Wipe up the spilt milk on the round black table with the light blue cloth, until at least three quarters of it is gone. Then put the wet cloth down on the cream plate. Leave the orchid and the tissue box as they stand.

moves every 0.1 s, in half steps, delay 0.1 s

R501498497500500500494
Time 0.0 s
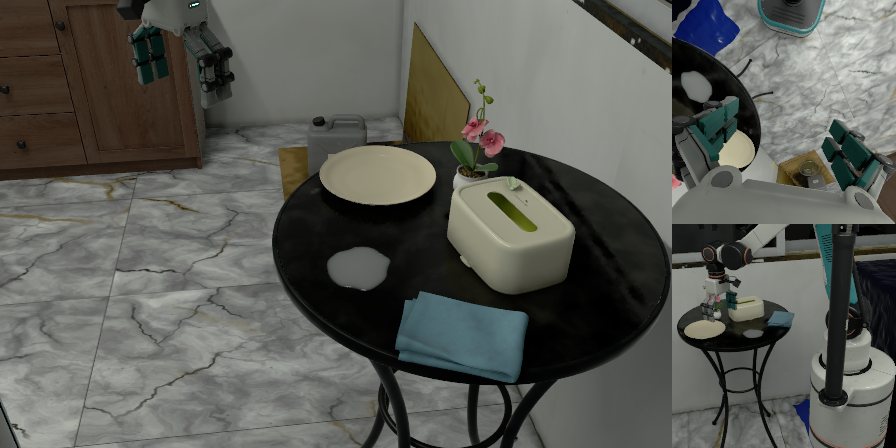C534 R445598478500600500422500562120e392473393

R512500488500498500500
R531506473500494500489
R553512458500494500500
R571516445500494500495
R579518439500492500500
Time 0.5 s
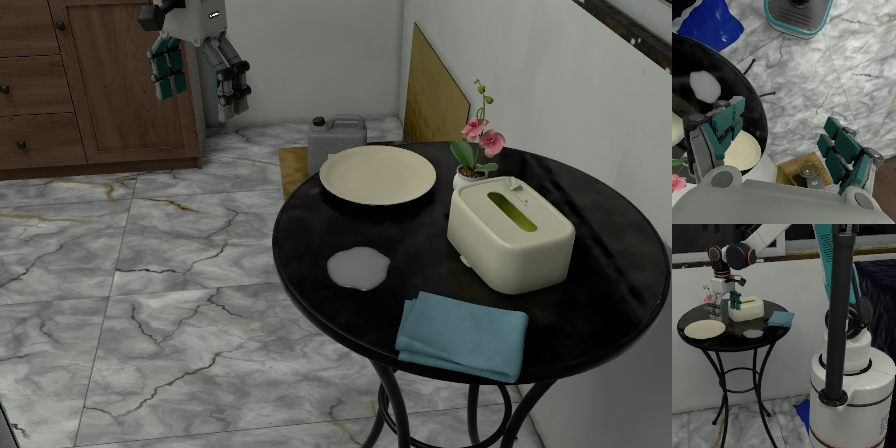C534 R454600472500600500420500559107e394474393

R578520437500492500494
R578520437500492500500
R579520439499492498495
R579520439499494498500
R577518440499494498494
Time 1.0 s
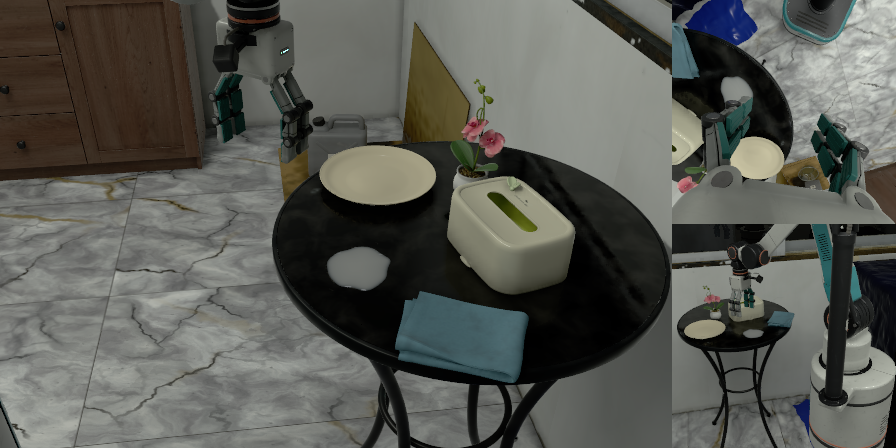C534 R476606455499600500415499553093e404476392

R577518440499492498500
R579520439499492498500
R579520439499492498500
R577518440499492498500
R577518440499494498500
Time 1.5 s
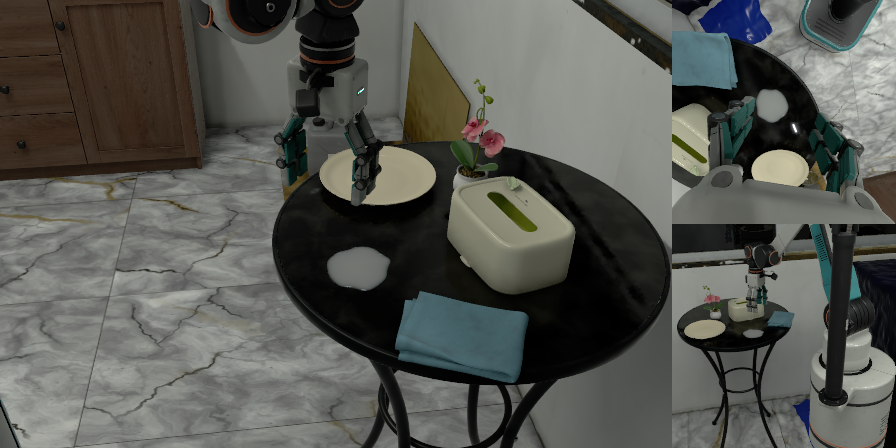C534 R498612439499600500411499546087e416480392

R577520440499494498497
R578522442499492498500
R576522442499492498500
R575528443499492498500
R571534445499494498500
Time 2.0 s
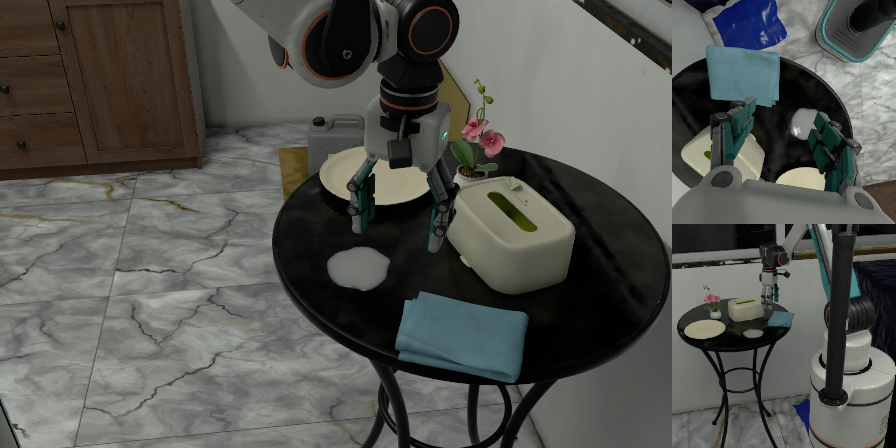C534 R520619423499600500408499540084e431487389

R566546448499494498500
R559558453499492498500
R545562465499492498500
R527562478499494498500
R513550489499496498500
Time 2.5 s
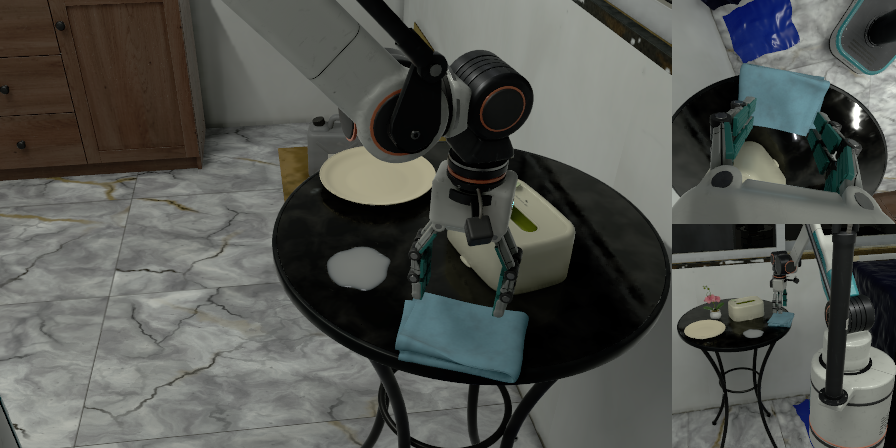C534 R537635411500600500406499533084e448499387

R503534496
R497518499500498500500
hold
hold
hold
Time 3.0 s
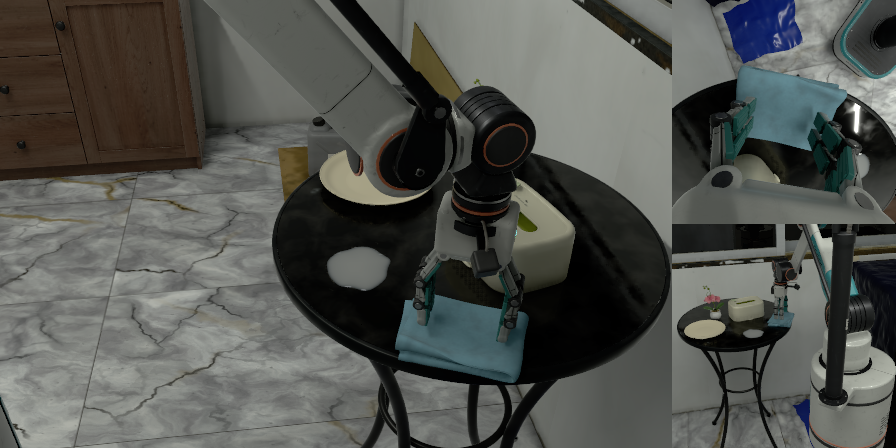C534 R538642410500600500405500531084e453505387

hold
R497496499
R496494500
hold
hold
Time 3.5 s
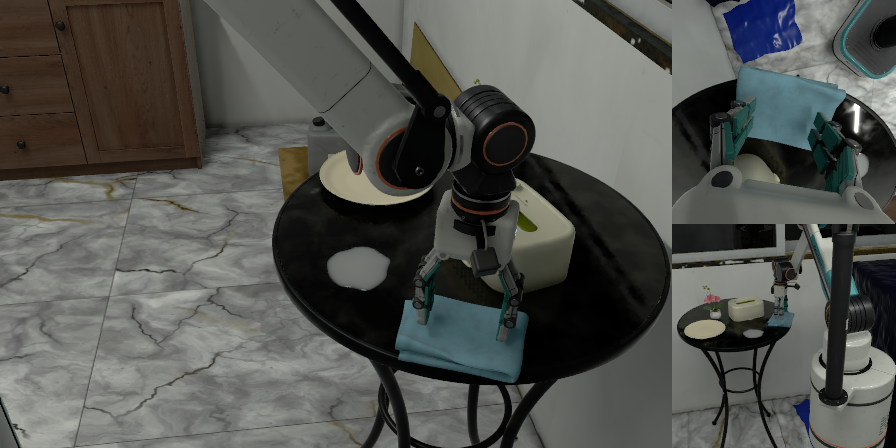C534 R537642410500600500405500531084e453505387

hold
R497498499
R497502499
R497506499
R498508501
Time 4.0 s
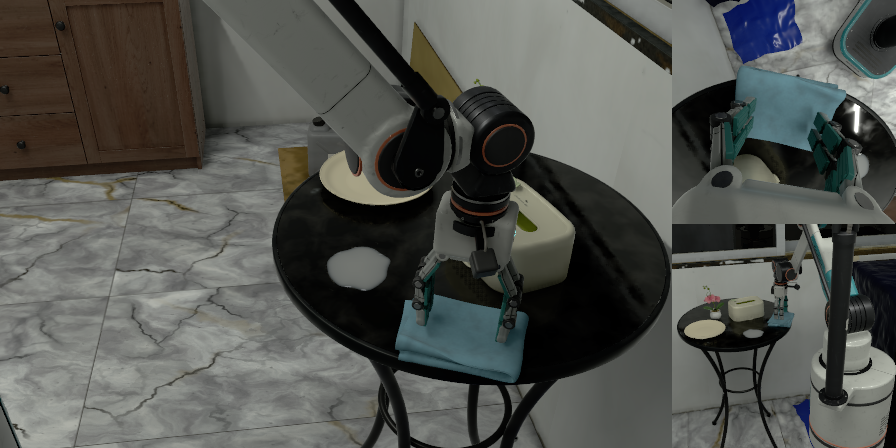C534 R537643410500600500405500531084e453505387

R498508501
R497508499
R497508499
R497508499
R497508499
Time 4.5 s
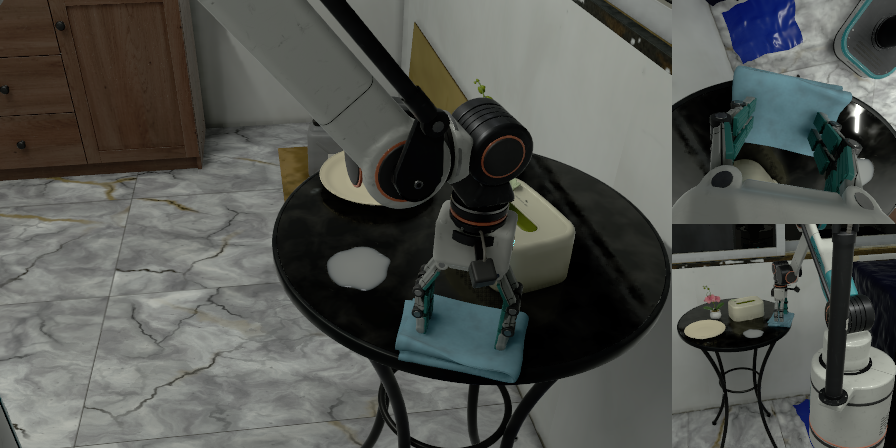C534 R538646410500600500405500531084e454507388

R497508499
R497508499
R497512499
R498496501
hold
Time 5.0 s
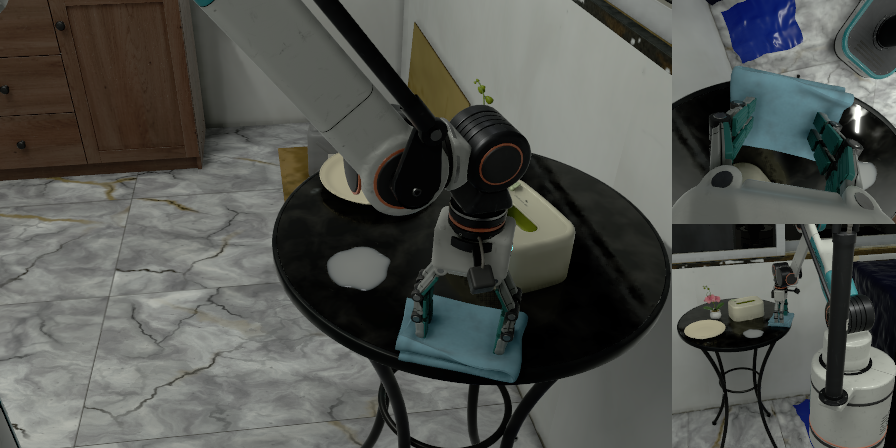C534 R537647410500600500405500531085e456508388

hold
hold
R497498499
hold
R497500499500500500490
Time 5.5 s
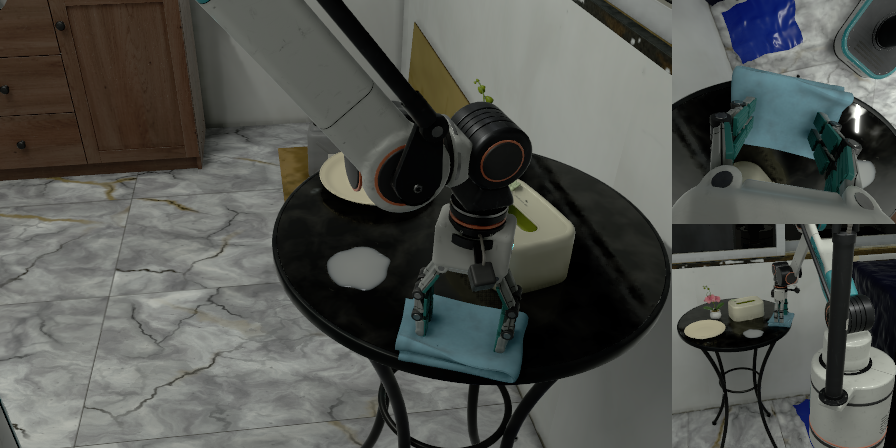C534 R537647410500600500405500531084e455508388

R497502499
R498500501500500500490
R498498501500500500490
R498498501500500500490
R498498501500500500490
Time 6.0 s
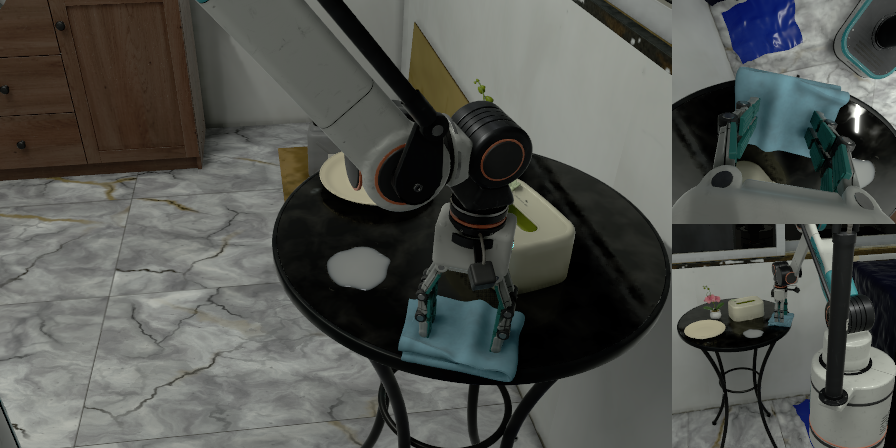C534 R537647410500600500405500532073e455508388

R497498499500500500490
R497500499500500500490
R497500499500500500490
R498500501500500500490
R498502501500500500490
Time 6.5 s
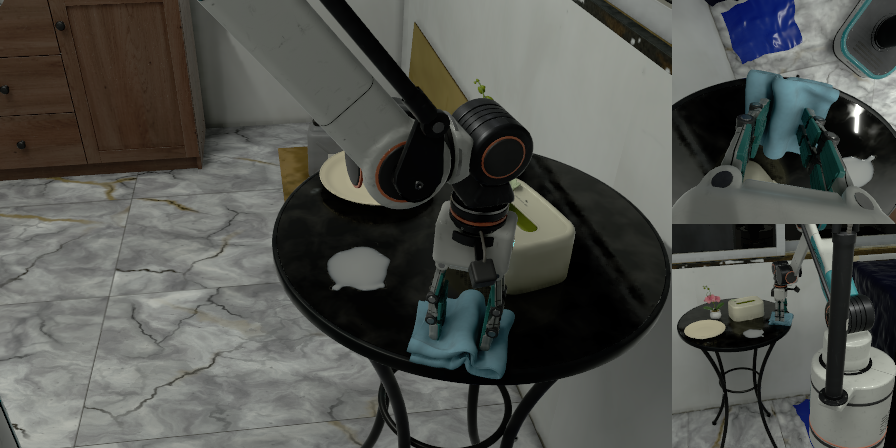C534 R537646410499600500405499532047e455507388

R497502499502500499490
R497502499502500499490
R497502499499500498490
hold
hold
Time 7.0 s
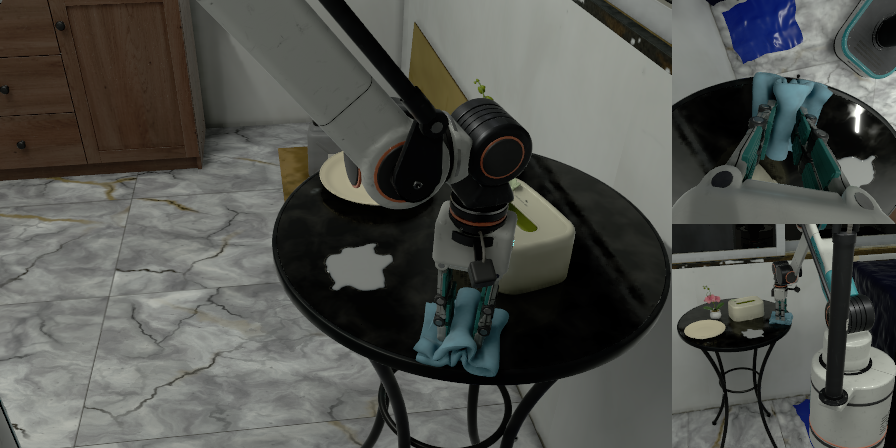C534 R537646410500600500405500531029e455507388

R498502501500500500490
R498502501500500500490
R497502499500500500490
hold
hold
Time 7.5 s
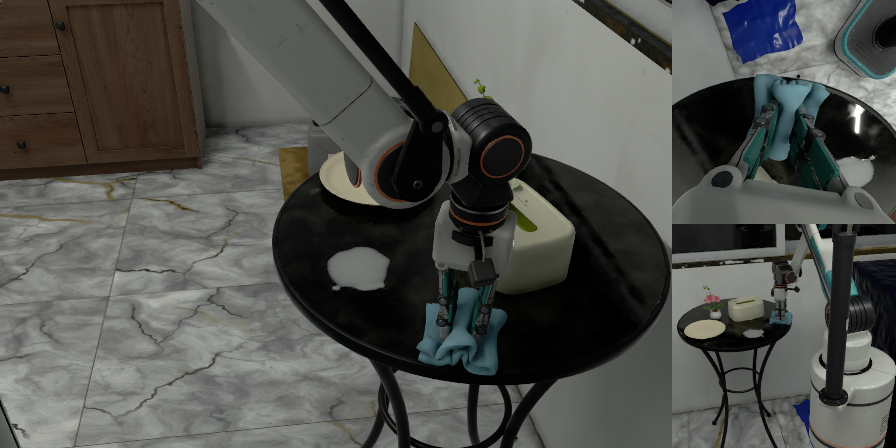C534 R537646410500600500405500531022e455507388

hold
R498502501500502500490
R498502501500502500490
R497502499500500500491
R497502499500500500491
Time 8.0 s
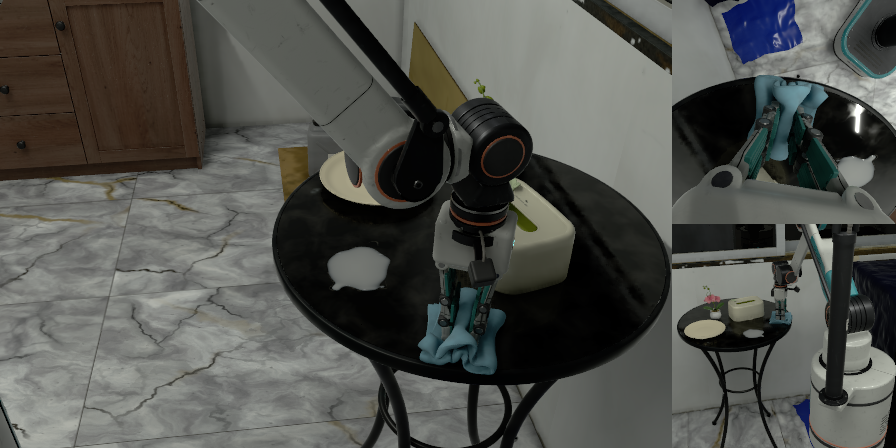C534 R537646410500600500405500532018e455507388

R498502501500500500491
hold
hold
R496482500
R495460503
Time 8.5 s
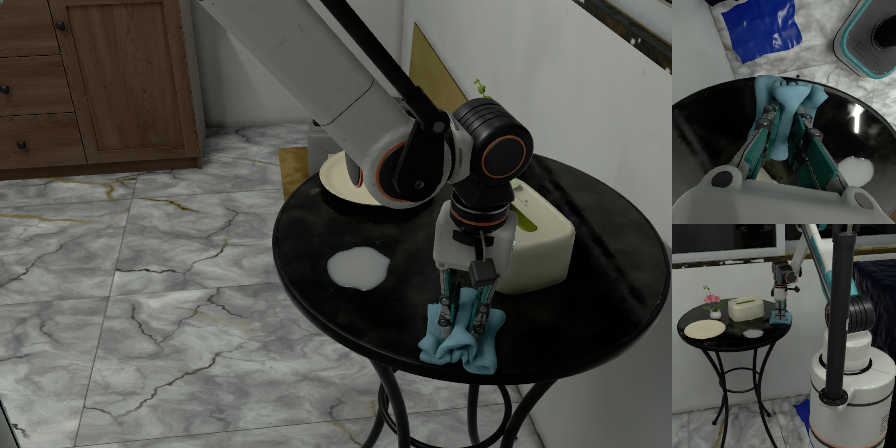C534 R538645410499600500405500532018e455507388

R486440513
R476430528
R458444550
R442466568
R434484579
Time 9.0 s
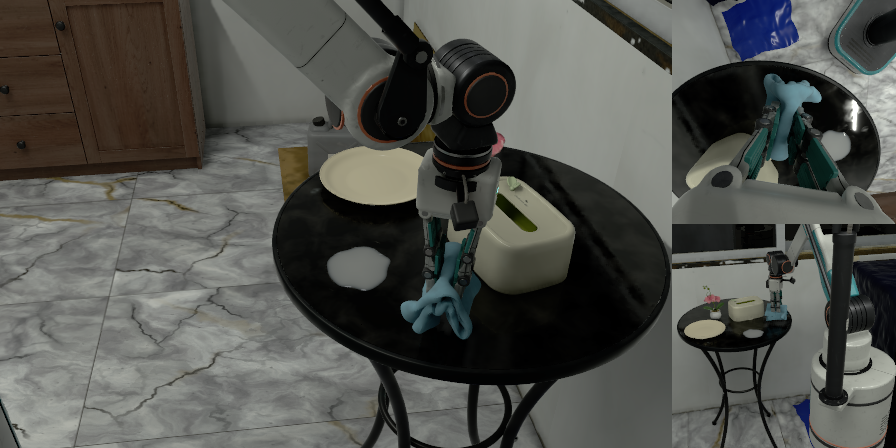C534 R531631418500600500405500532018e445498389

R433492582
R435496581
R434502579
R439522575
R447540564
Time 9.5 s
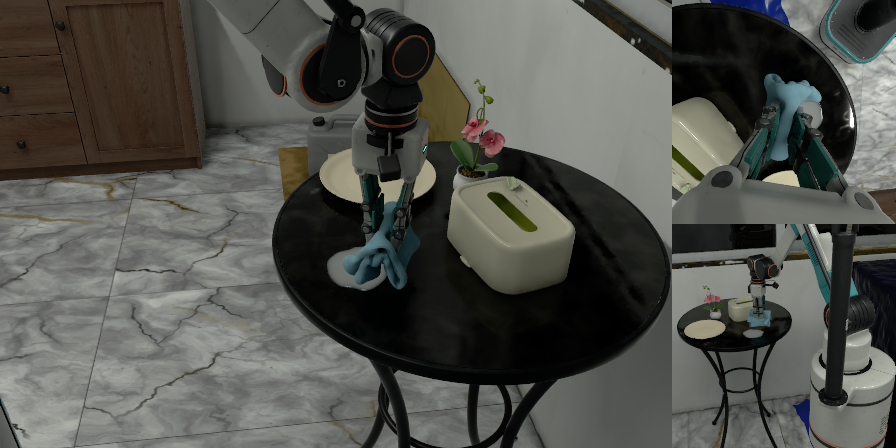C534 R513631440500600500405500532018e437494398

R467552541
R483554520
R494542505
R497526499
R496510497
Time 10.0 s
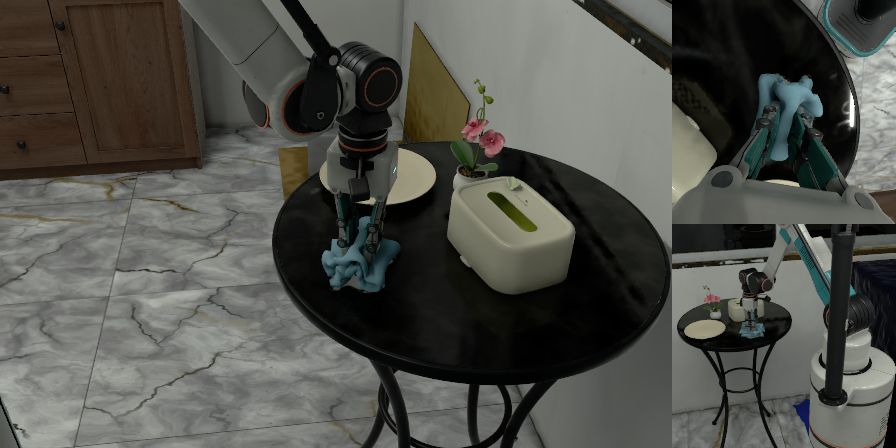C534 R507645448500600500405500532018e440500407

R499502498
hold
hold
hold
hold
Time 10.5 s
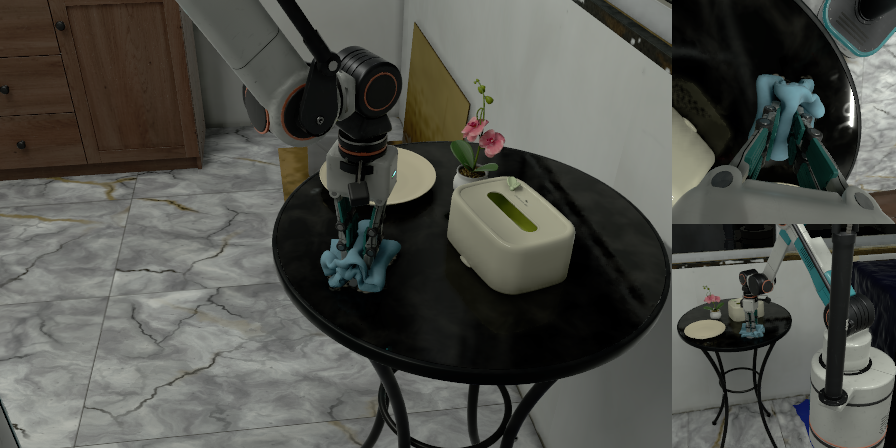C534 R507645448500600500405500532018e441501407

hold
hold
R501500506
R503502519
R495502527
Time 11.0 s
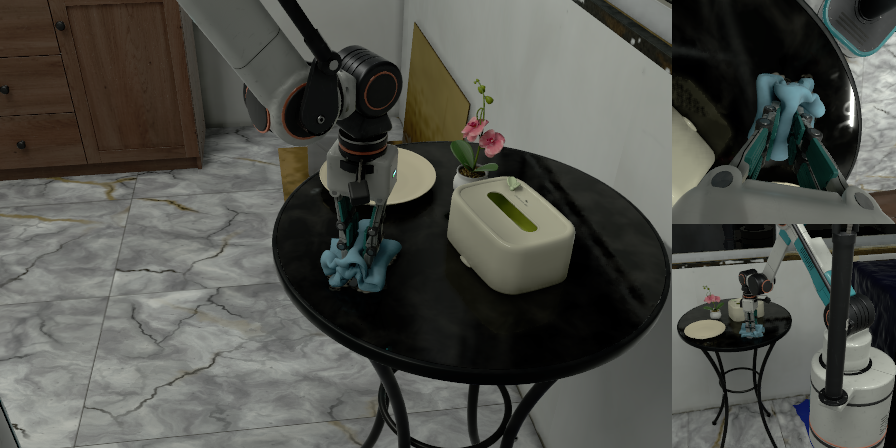C534 R507645449499600500405500532018e441501407

R477500525
R463500507
R463500478
R476500456
R500500446
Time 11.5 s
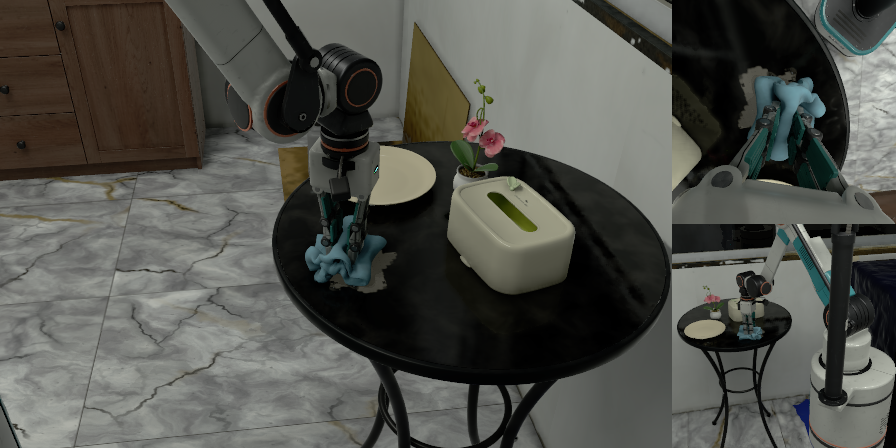C534 R500645450500600500405500532018e438500409

R523500451
R541500466
R549502487
R551502508
R541500529
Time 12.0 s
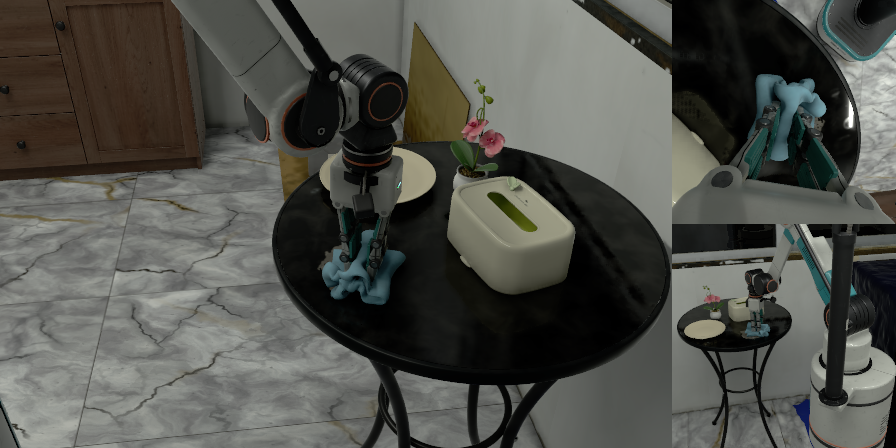C534 R509645442499600500405499532018e442500404

R524500544
R502500550
R481500547
R464500536
R451500518
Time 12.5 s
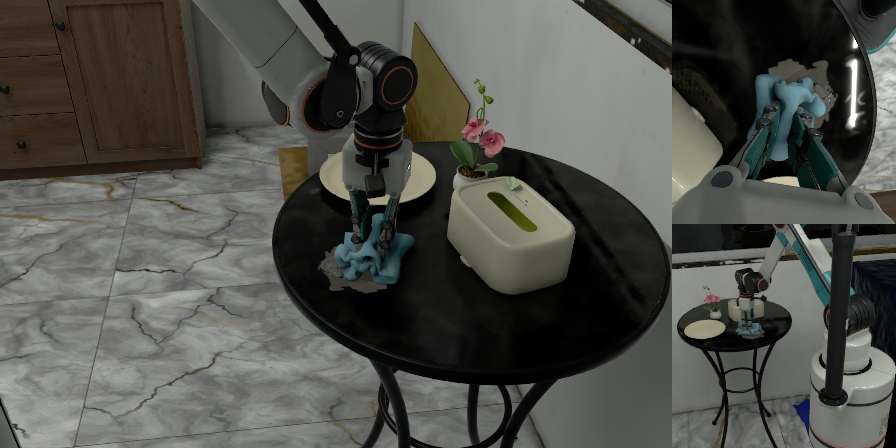C534 R511645454500600499405500532018e443504409

R446500495
R453500472
R470500457
R490500447
R510500448
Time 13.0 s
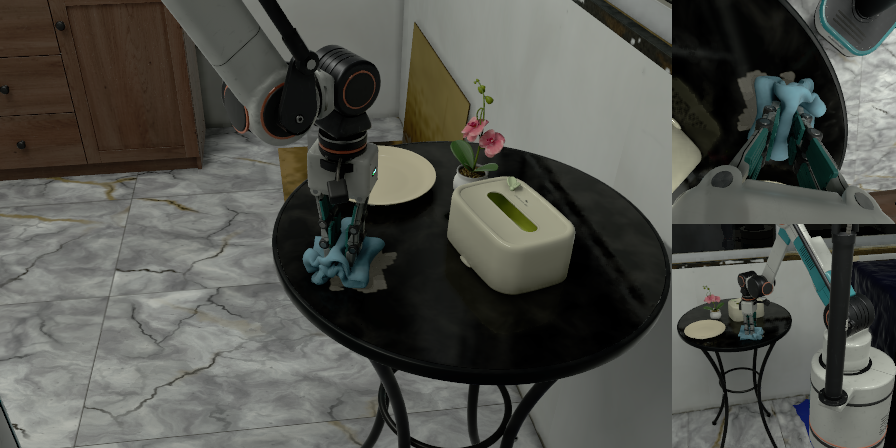C534 R500645449500600501405500532018e438499408

R533500457
R547502477
R549502500
R540500523
R521500539
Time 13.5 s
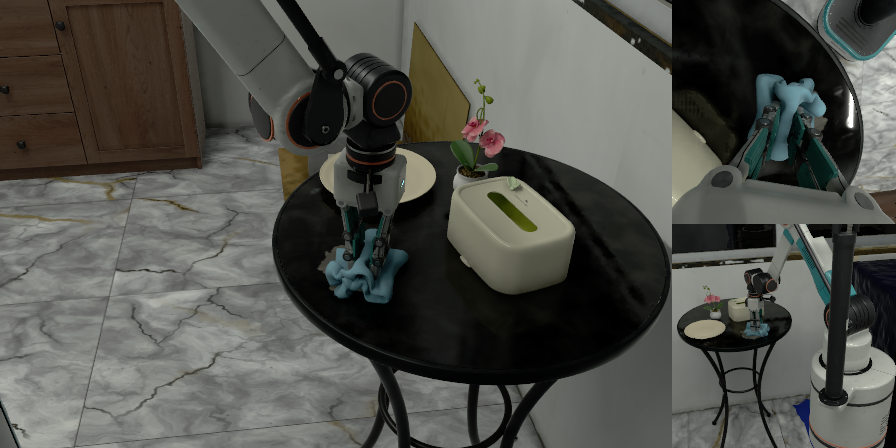C534 R510645443499600500405499532018e442501404

R500500540
R482500527
R479500512
hold
hold
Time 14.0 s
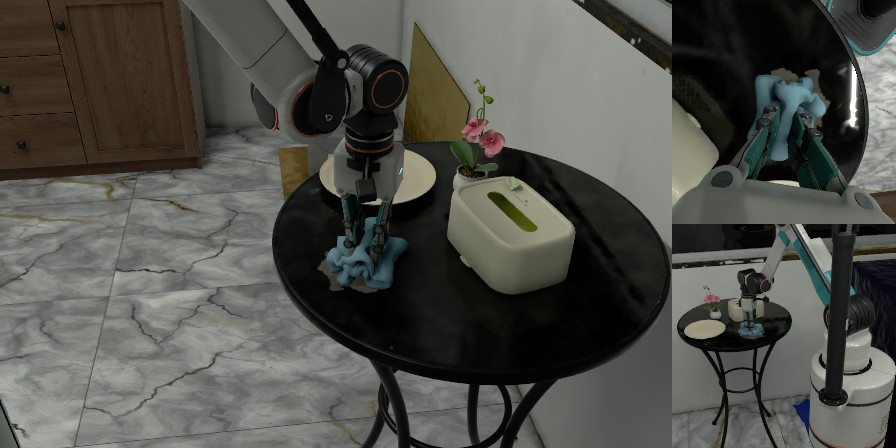C534 R509645450500600500405500532018e441502408

hold
hold
hold
hold
R496478502
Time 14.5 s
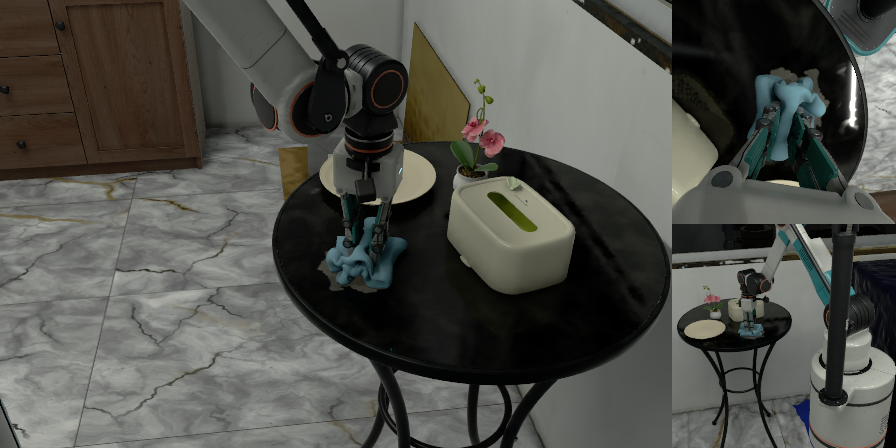C534 R509645450500600500405500532018e441502408

R496454502
R499434507
R503424519
R506438548
R509458578
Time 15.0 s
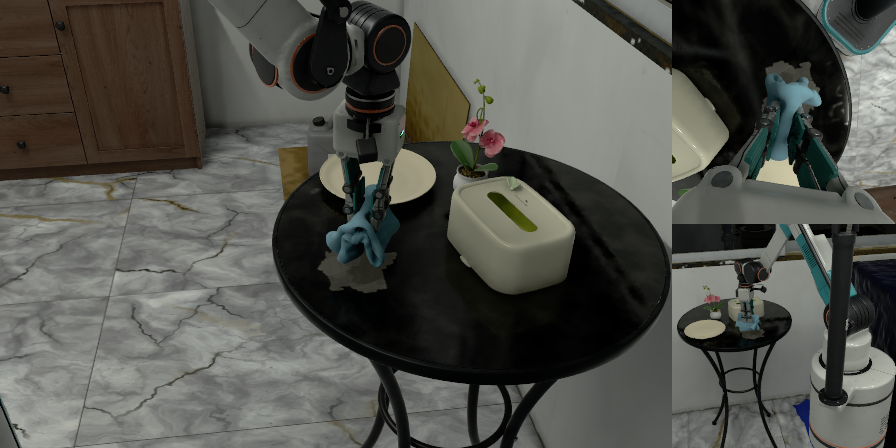C534 R509631454499600500405499532018e435496405

R511480595
R513492598
R513496598
R513498598
R513498598
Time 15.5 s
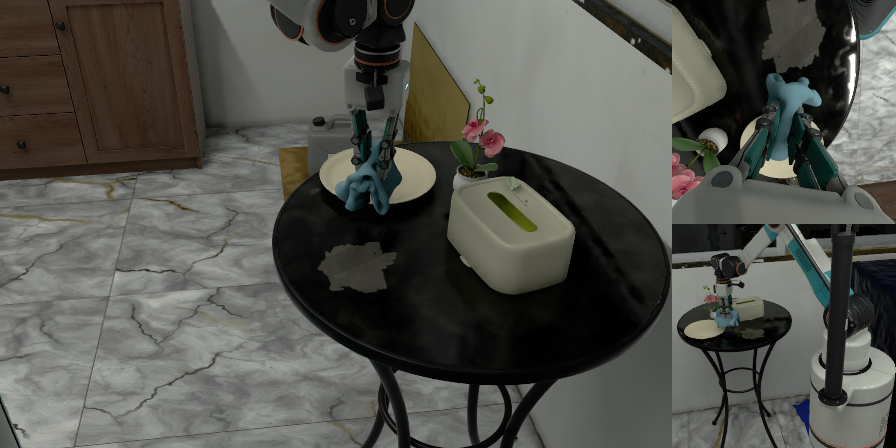C534 R513628480499600499405500532018e436502415

R512500597
R510514593
R509532582
R508546552
R503550525
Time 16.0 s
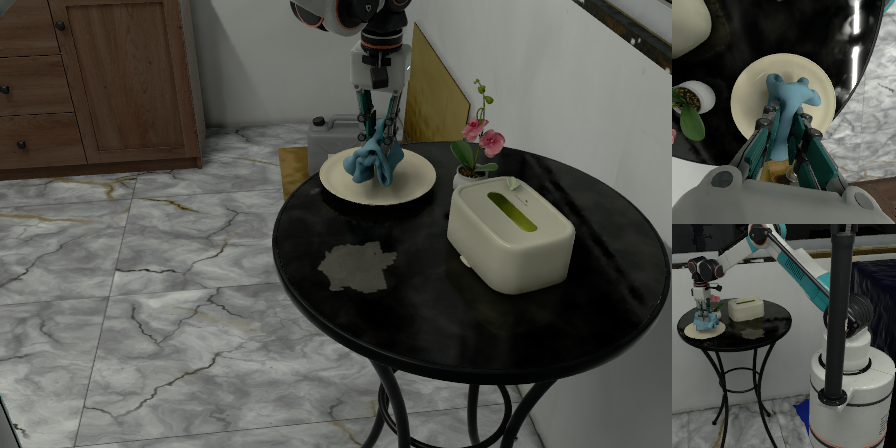C534 R516633505499600499405500532018e439516429

R501538506
R499526498
hold
hold
R499498498
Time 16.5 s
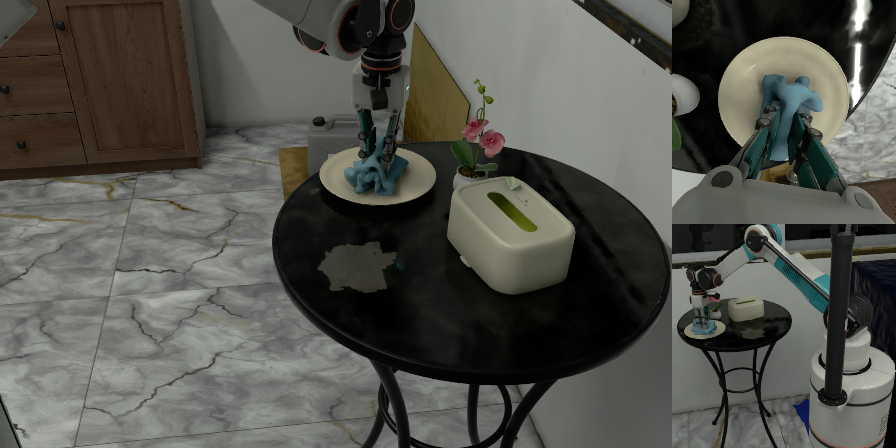C534 R516641507500600500405500532018e441523432

hold
hold
hold
R501498497
R500498496
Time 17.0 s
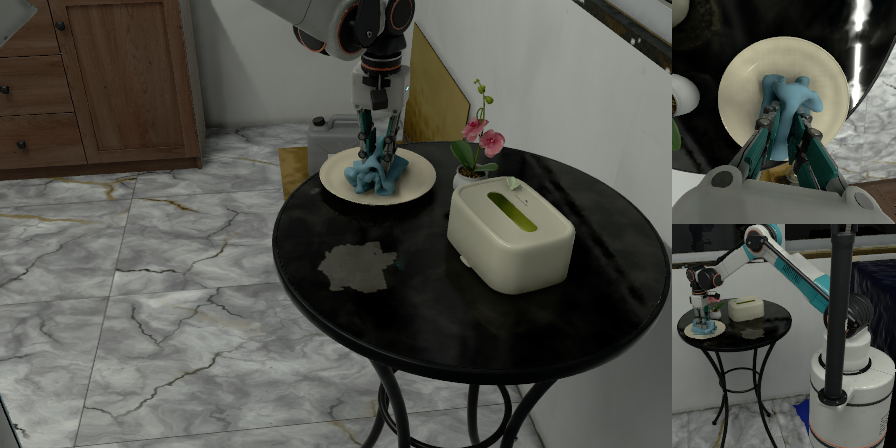C534 R516641507500600500405500532018e441523432

hold
hold
hold
R499498498500500500534
hold
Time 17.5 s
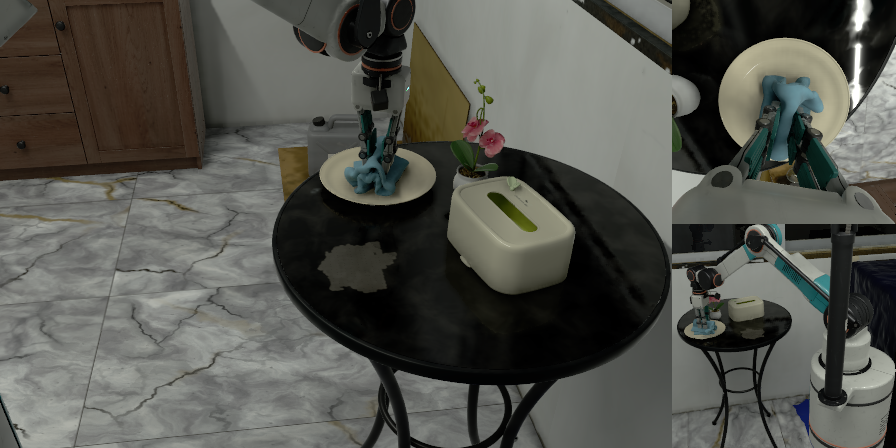C534 R516641507500600500405500532018e442523432

hold
hold
R499496498
hold
R499490498500500500516
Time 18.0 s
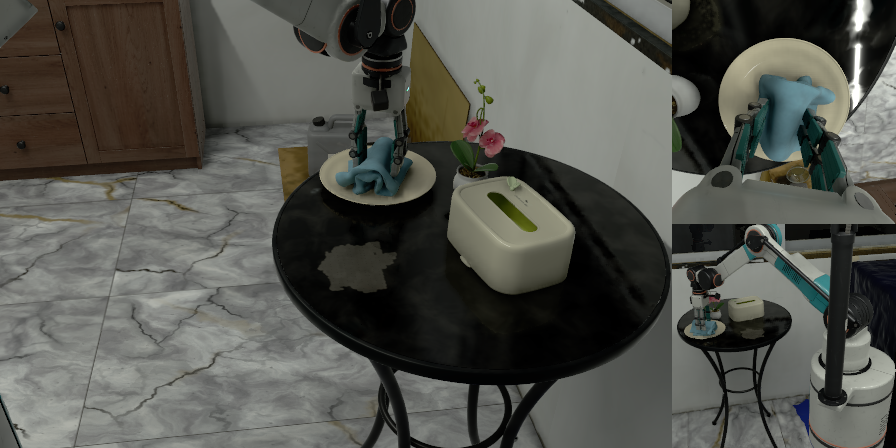C534 R516641507500600500405500532052e442523432

R499482498
R499466498502500499533
R499450498
R497436499500500500525
R493424499
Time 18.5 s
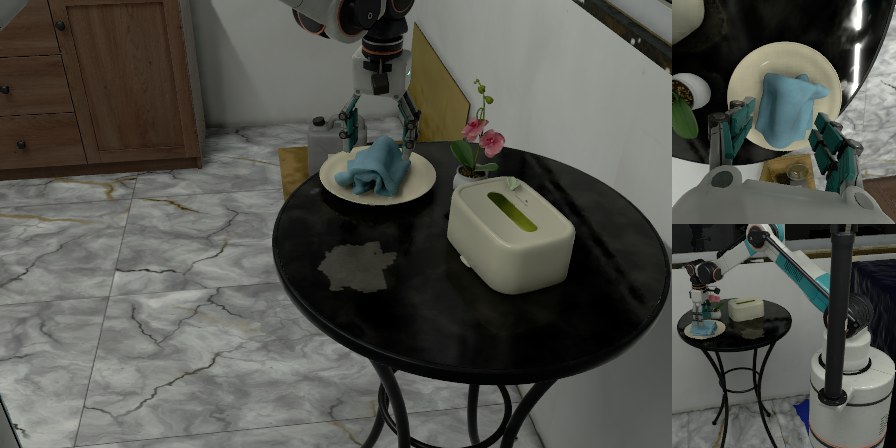C534 R516633507500600501405500532089e440520430

R484420499500500500524
R470422499
R459430498
R451442500
R452456501
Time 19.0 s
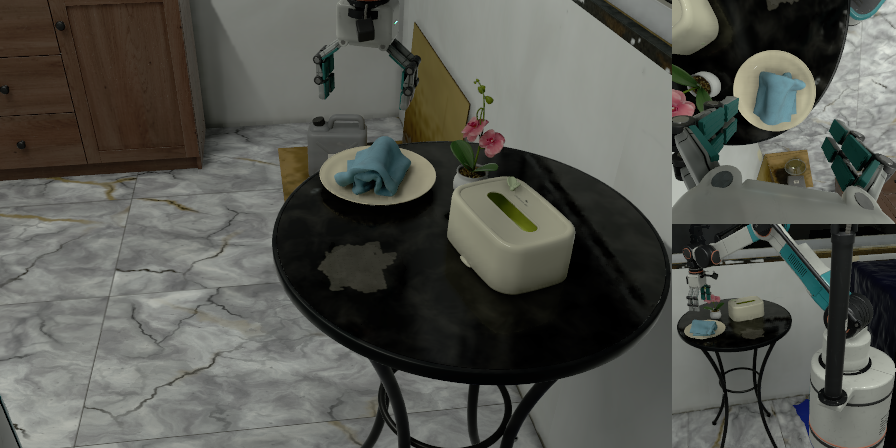C534 R509613507500600500405500532120e433507426

R462468501
R477480498
hold
hold
R499498498
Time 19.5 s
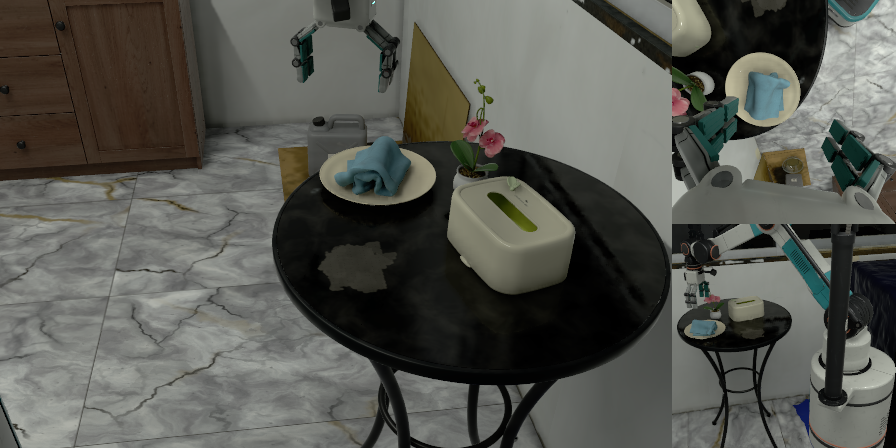C534 R502607507500600500405500532120e427501423

hold
hold
hold
hold
hold
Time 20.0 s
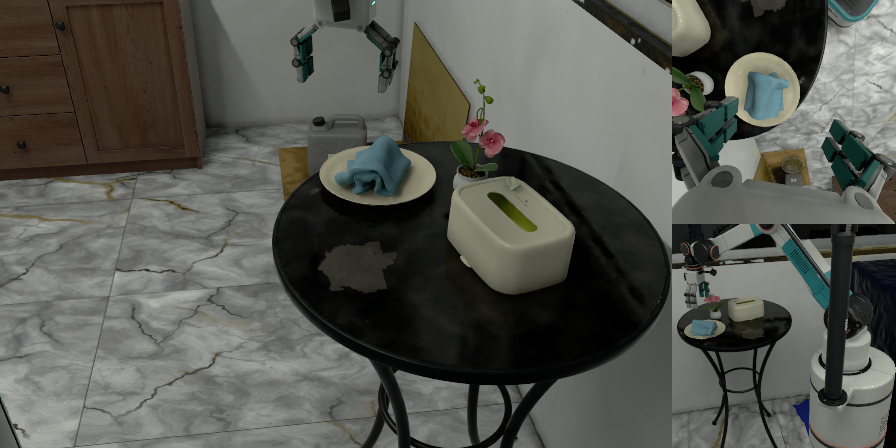C534 R502607507500600500405500532120e427501423

hold
hold
hold
hold
hold
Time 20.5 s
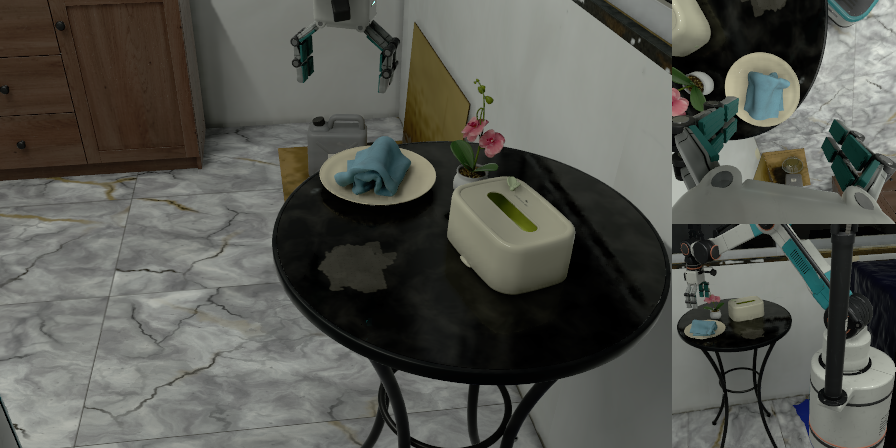C534 R502607507500600500405500532120e427501423

hold
hold
hold
hold
hold
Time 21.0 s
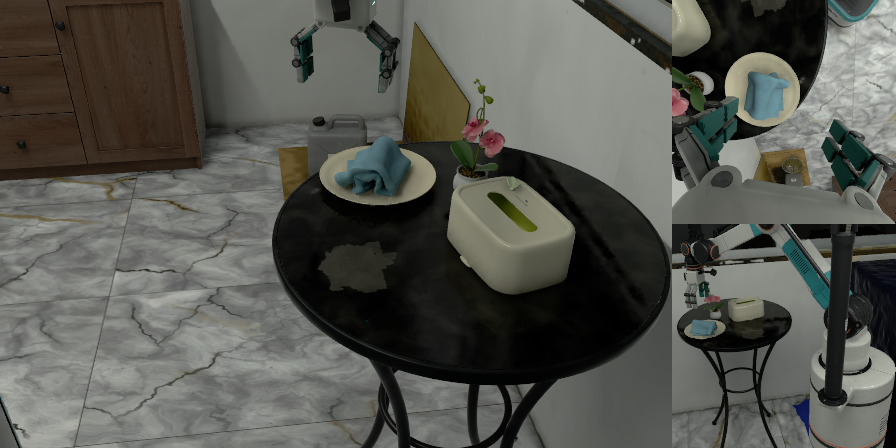C534 R502607507500600500405500532120e427501423

done
